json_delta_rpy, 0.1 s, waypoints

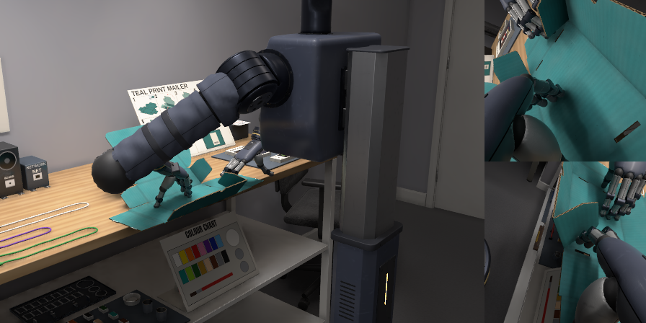R 385 -180 877, -10 0 -100, 24 97 -2, 96, tips 15 -36 106, 20 127 108, 4 131 108, -13 131 104, -31 125 83. L 476 72 874, 26 -3 -97, 6 100 -2, 96, tips 15 13 122, 21 -105 124, 5 -106 126, -13 -107 122, -28 -103 103. Base. Camera -640 1066 1418, 62 -73 -28, -76 -65 -1

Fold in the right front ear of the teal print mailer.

{"right": {"position": {"x": 9.8, "y": 20.3, "z": -4.1}, "rotation": {"roll": -0.2, "pitch": 2.3, "yaw": 6.0}, "thumb": {"thumb_x": 0.1, "thumb_y": 0.7, "thumb_z": 0.9}, "index": {"index_x": 1.5, "index_y": 4.9, "index_z": -2.8}, "middle": {"middle_x": -0.1, "middle_y": 0.3, "middle_z": -0.2}, "ring": {"ring_x": 0.0, "ring_y": -0.4, "ring_z": 0.6}, "little": {"little_x": 0.0, "little_y": 0.2, "little_z": -0.1}}, "left": {"position": {"x": -2.1, "y": 4.9, "z": -17.4}, "rotation": {"roll": 0.3, "pitch": 1.1, "yaw": -0.1}, "grip": 0.92, "thumb": {"thumb_x": 5.3, "thumb_y": -6.2, "thumb_z": 1.8}, "index": {"index_x": 2.1, "index_y": 11.3, "index_z": 3.0}, "middle": {"middle_x": -0.2, "middle_y": -1.3, "middle_z": 0.0}, "ring": {"ring_x": 0.0, "ring_y": -0.6, "ring_z": -0.1}, "little": {"little_x": -0.3, "little_y": -1.1, "little_z": -1.1}}, "base": {"forward": 0.0, "left": 0.0, "turn_left": 0.1}}
